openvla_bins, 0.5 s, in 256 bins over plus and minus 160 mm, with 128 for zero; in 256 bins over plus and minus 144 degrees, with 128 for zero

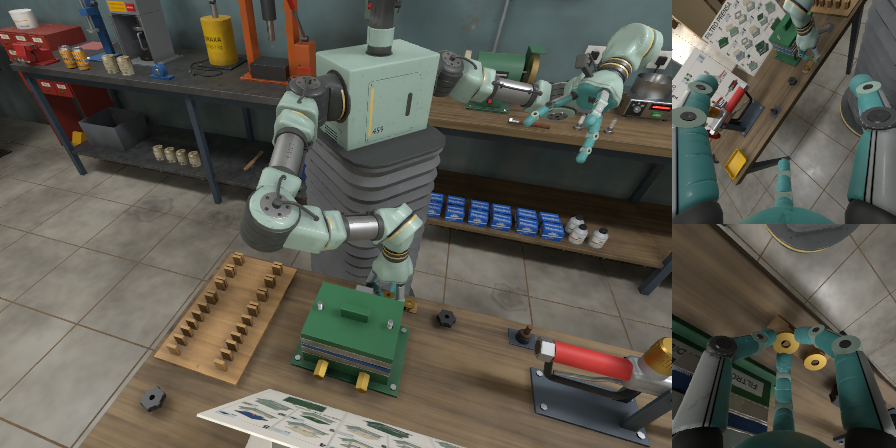R 134 181 883, 0 75 66, 99 9 -9, 23, tips 0 -18 146, 19 11 146, -17 9 146. L 501 -197 752, -61 79 2, -64 -51 58, 142, tips 0 82 147, 71 -41 147, -71 -41 147. Base. Camera 747, 0 -75 -66

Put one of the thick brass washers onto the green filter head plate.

91 85 75 128 128 128 15 128 128 128 128 128 128 128 128 128 128 128 128 128 128 128 255 128 128 128 128 128 128 128 128 128 128 128 128
